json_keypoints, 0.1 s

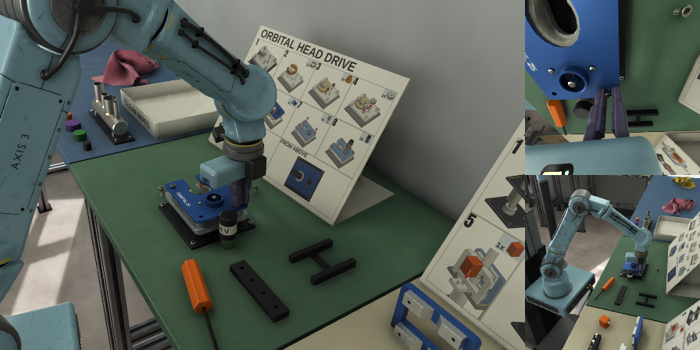R 490 191 67, 0 -1 -100, 95 33 0, 8. Base. Camera 221 -458 542, 36 77 -52, 92 -40 5
{"arm": {"points": [489.5, 192.2, 187.3, 476.6, 186.2, 67.3, 503.4, 195.4, 67.3]}, "base": [0.0, 0.0, 0.000]}

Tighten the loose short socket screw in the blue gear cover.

{"arm": {"points": [489.7, 189.3, 187.3, 480.6, 190.2, 67.2, 500.3, 187.1, 67.3]}, "base": [0.0, -0.1, 0.000]}
